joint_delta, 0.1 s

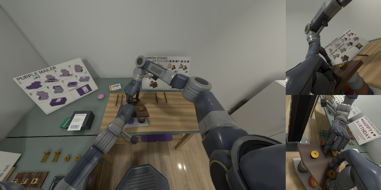R joints 10 82 -79 48 114 -97 -95, 508 -17 168, 0 0 -100, -70 72 0, 32, tips 14 23 124, 24 70 125, 7 70 125, -10 40 66, -21 39 59. L joints 79 21 -121 124 -11 -44 29, 429 -7 154, 51 -29 -81, -70 40 -59, 0, tips 21 -44 80, 17 -50 125, 6 -44 75, -10 -40 66, -23 -38 59. Torso joints 581. Base. Camera 109 -11 642, 67 -10 -73, -15 -99 0

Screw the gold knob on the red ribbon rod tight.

R496501500489499498494500t500500500i500501499r500500499l501500500 L497497501484502501498500t500500500i500504499m500500500r500500500l500500500 B500500500
